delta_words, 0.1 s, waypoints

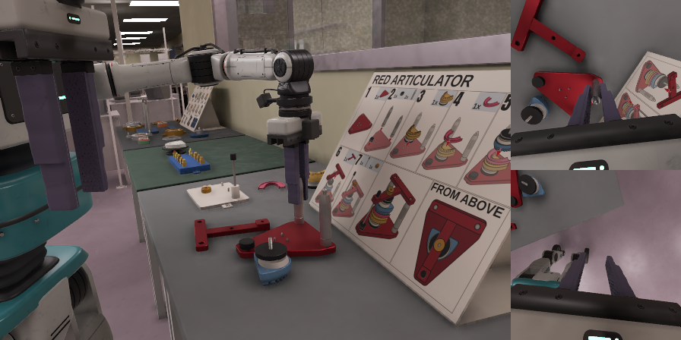R -177 99 355, 0 100 0, -13 0 -99, 43. L 72 258 752, 0 100 0, 62 0 78, 19. Base. Camera 1238, -2 25 97, 100 7 0

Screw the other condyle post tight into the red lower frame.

R right 0 tipaway 0 L down 1 tipaway 0 open 8 B500500500
